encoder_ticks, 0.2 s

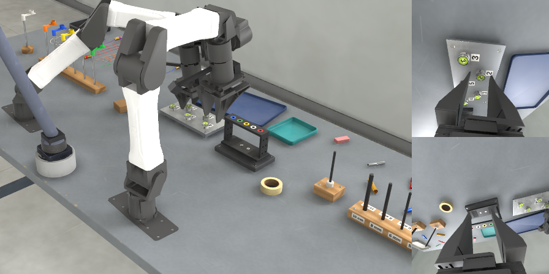R joints 9 -3 97 76 92 10, 308 -256 163, 17 0 -99, 1 100 0, 42. L joints 39 50 50 72 87 -52, 449 15 41, 7 -13 -99, 100 -1 8, 40. Camera -579 -1245 885, 57 65 -51, 76 -65 3
2156,2013,3153,2918,3091,2162,42,2495,2620,2620,2862,3039,1460,40

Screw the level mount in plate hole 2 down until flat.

2156,2013,3153,2918,3091,2162,42,2476,2626,2598,2845,3047,1722,40
